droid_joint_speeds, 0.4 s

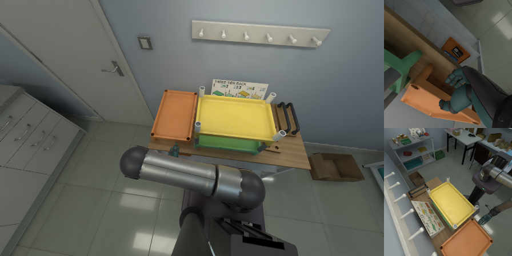R joints -86 83 -6 99 -97 47 3, 323 318 85, 100 1 -1, -1 -1 -100, 48, tips 15 15 124, 21 78 125, 4 78 125, -13 79 122, -28 81 109. Torso joints 871. Base. Camera 5 166 958, 48 6 -87, 14 -99 0

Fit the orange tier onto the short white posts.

[0.10, 0.01, -0.09, -0.04, -0.11, -0.09, 0.00, 0.61, 0.001, 0.017, -0.001, 0.001, -0.009, 0.000, 0.000, -0.005, 0.000, 0.000, 0.000, 0.000, 0.000, -0.005, 0.000, 0.000, 0.000, 0.000, 0.000]
